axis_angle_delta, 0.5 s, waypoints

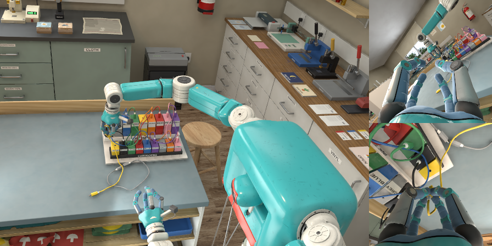R 500 -580 136, 4 -12 -99, 99 16 2, 5, tips 0 -8 122, 6 0 121, 0 10 122, -13 0 124. L 416 -153 183, 8 -96 26, -100 -8 0, 30, tips 0 22 123, 22 0 123, 0 -21 124, -22 0 123. Base. Camera 623 744 1123, -27 -78 -56, -96 24 12

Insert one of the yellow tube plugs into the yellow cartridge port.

right position: -0.2 0.8 -0.6; rotation: -0.12 -0.08 0.99 31.4; gripper: 0.0; thumb: 0.0 2.5 -2.0; index: -3.1 0.0 -2.9; middle: 0.0 -3.3 -2.9; ring: 3.8 0.0 -3.3
left position: 0.0 0.0 0.0; gripper: 3.0; thumb: 0.0 -0.1 0.0; index: 0.0 0.0 0.0; middle: 0.0 0.0 0.0; ring: 0.0 0.0 0.0
base: 0.0 0.0 0.0
